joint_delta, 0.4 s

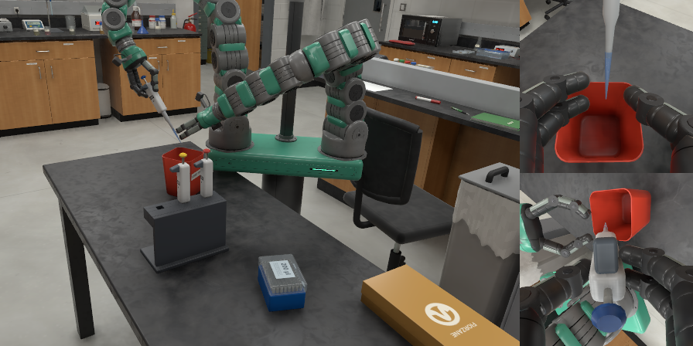R joints 65 1 12 25 3 33 51, 235 -456 335, 22 53 -82, -31 -76 -57, 19, tips 0 -18 144, 12 19 146, -12 19 146. L joints -58 6 31 29 -3 8 5, 286 -331 220, -31 -76 -57, -92 38 0, 29, tips 0 24 145, 12 -23 146, -12 -23 146. Camera 1640 -32 678, -92 -4 -40, -6 100 5

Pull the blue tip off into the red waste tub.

R500500500500500500500485t500529485i500475489m500475489 L471505495497511493510490t500495500i500505500m500505500
